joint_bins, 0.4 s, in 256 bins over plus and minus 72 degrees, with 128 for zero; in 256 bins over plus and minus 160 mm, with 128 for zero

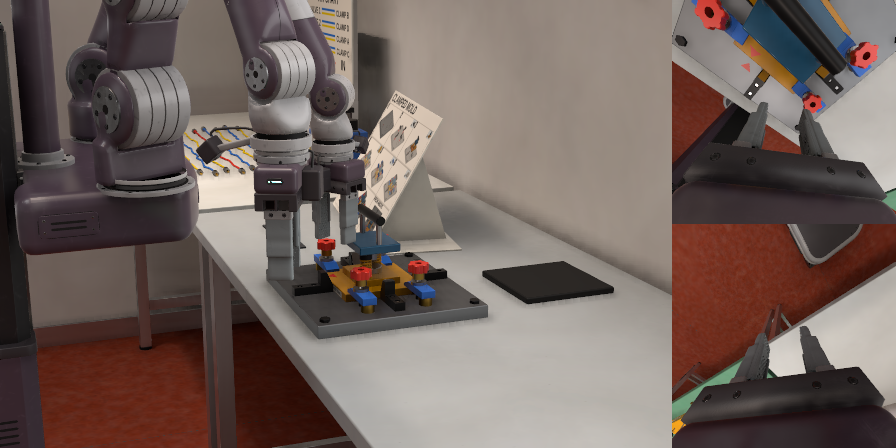R joints 64 8 15 130 -1 26 -38, 182 -434 231, 0 -1 -100, 42 91 -1, 44. L joints -30 25 34 94 0 26 -120, 388 -2 137, 1 -1 -100, 50 -86 1, 45. Torso joints 819. Base. Camera -137 -1584 592, 31 92 -26, 95 -32 -1

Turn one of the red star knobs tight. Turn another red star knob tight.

93 130 134 131 128 117 94 120 135 117 133 142 129 120 195 121 128 128 128 128
